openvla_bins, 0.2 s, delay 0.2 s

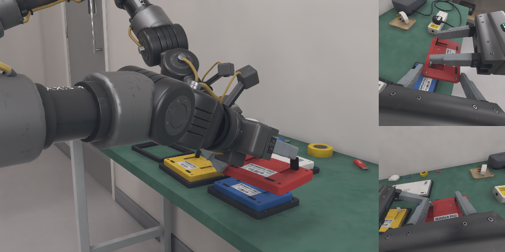R 138 35 661, 70 23 68, 65 19 -74, 63. L 88 54 698, 52 76 -39, -75 20 -63, 90. Camera 323, 0 -97 -24

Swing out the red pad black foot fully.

130 129 130 125 127 129 147 128 128 128 128 128 128 185
